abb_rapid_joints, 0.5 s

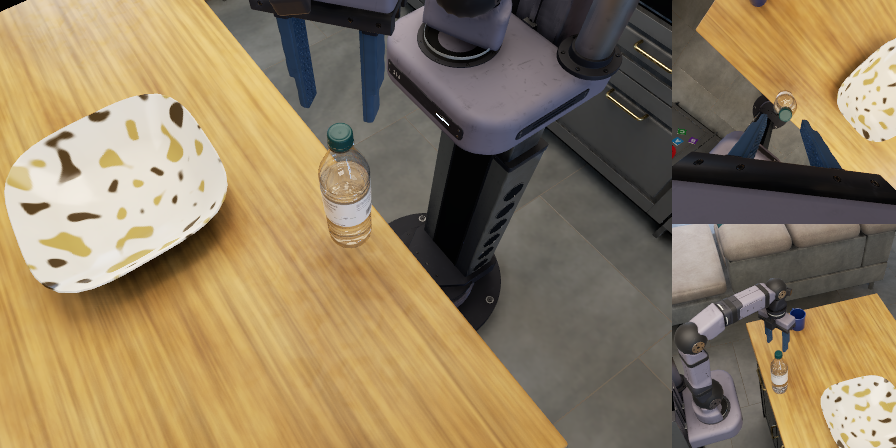R joints -21 -6 100 0 87 165, 346 112 307, -1 0 -100, 59 -80 0, 62. Torso joints 872. Camera 524 436 706, -20 -44 -88, -84 54 -8
MoveAbsJ [-21.3,-5.8,99.7,0.1,86.6,164.9], vmax, fine, tool0;
g_MoveTo 62.0;
Set_torso [871.8];

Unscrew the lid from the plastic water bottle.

MoveAbsJ [-21.2,-5.5,107.4,-0.5,78.7,164.9], vmax, fine, tool0;
g_MoveTo 54.1;
